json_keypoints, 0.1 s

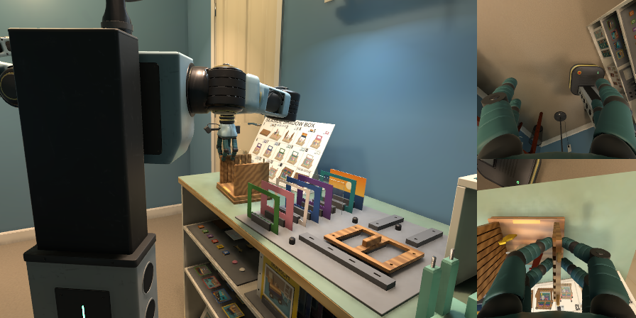R 536 -190 951, 1 -1 -100, 89 46 0, 8, tips 19 -11 131, 19 13 130, -19 12 131, -19 -12 131. L 385 422 1132, 0 0 -100, 0 -100 0, 112, tips 19 66 131, 19 -66 131, -19 -66 131, -19 66 131. Base. Camera -639 -319 1203, 97 7 -21, 7 -100 2
{"right": {"points": [535.1, -189.0, 1071.4, 523.4, -196.1, 951.3, 548.0, -183.4, 951.4], "thumb": [18.6, -11.2, 130.8], "index": [18.6, 12.7, 130.3], "middle": [-18.6, 12.1, 130.9], "ring": [-18.6, -11.7, 130.5]}, "left": {"points": [385.5, 421.9, 1252.3, 385.2, 355.9, 1132.4, 385.3, 487.6, 1132.2], "thumb": [18.6, 66.1, 131.1], "index": [18.6, -66.1, 131.0], "middle": [-18.6, -66.1, 131.0], "ring": [-18.6, 66.1, 131.0]}, "base": [0.0, 0.0, 0.000]}

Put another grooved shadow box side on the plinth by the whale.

{"right": {"points": [534.9, -188.9, 1070.5, 524.0, -195.9, 950.5, 547.5, -183.7, 950.5], "thumb": [18.6, -12.3, 130.9], "index": [18.6, 13.7, 130.3], "middle": [-18.6, 13.2, 130.9], "ring": [-18.6, -12.8, 130.6]}, "left": {"points": [385.4, 421.8, 1252.2, 385.3, 355.9, 1132.3, 385.3, 487.6, 1132.2]}, "base": [0.1, 0.1, 0.000]}
